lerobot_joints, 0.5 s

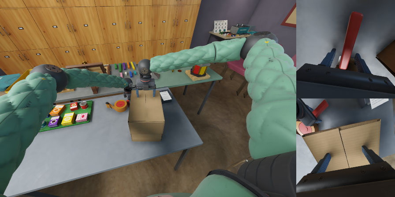R joints 100 47 -111 116 90 -75 -97, 693 -190 246, 0 0 -100, -27 -96 0, 98. L joints 89 2 -128 62 -71 56 151, 893 -93 22, -1 0 -100, -99 -11 1, 60. Torso joints 747. Base. Camera 144 -29 751, 69 -22 -68, -31 -95 0
{"right_j1.pos": 100.1, "right_j2.pos": 47.3, "right_j3.pos": -111.0, "right_j4.pos": 115.7, "right_j5.pos": 89.6, "right_j6.pos": -74.7, "right_j7.pos": -97.1, "right_grip.pos": 89, "left_j1.pos": 89.3, "left_j2.pos": 2.0, "left_j3.pos": -128.4, "left_j4.pos": 62.3, "left_j5.pos": -70.7, "left_j6.pos": 56.0, "left_j7.pos": 151.0, "left_grip.pos": 55, "t1.pos": 746.9, "forward.pos": 0.0, "left.pos": 0.0, "turn_left.pos": 0.0}

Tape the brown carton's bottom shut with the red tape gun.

{"right_j1.pos": 99.7, "right_j2.pos": 47.2, "right_j3.pos": -111.3, "right_j4.pos": 115.5, "right_j5.pos": 89.1, "right_j6.pos": -74.3, "right_j7.pos": -97.0, "right_grip.pos": 90, "left_j1.pos": 89.1, "left_j2.pos": 1.9, "left_j3.pos": -128.7, "left_j4.pos": 62.3, "left_j5.pos": -71.1, "left_j6.pos": 55.3, "left_j7.pos": 151.3, "left_grip.pos": 18, "t1.pos": 746.1, "forward.pos": 0.2, "left.pos": 0.1, "turn_left.pos": 0.0}
